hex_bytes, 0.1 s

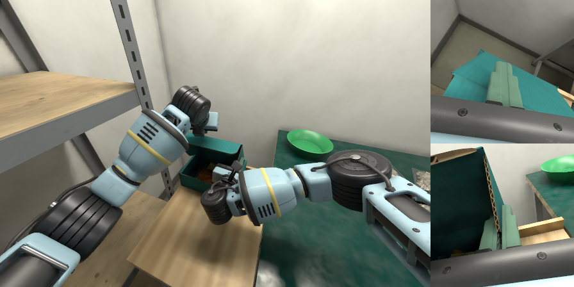R 90 384 422, 41 8 91, 91 2 -41, 3. L -39 300 496, 8 74 67, 99 0 -12, 0. Base. Head -8 36. Camera 526, 0 59 81, 100 0 0

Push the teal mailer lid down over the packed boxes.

800800800800800800F867D97F27FC800800800FFF800800800800800
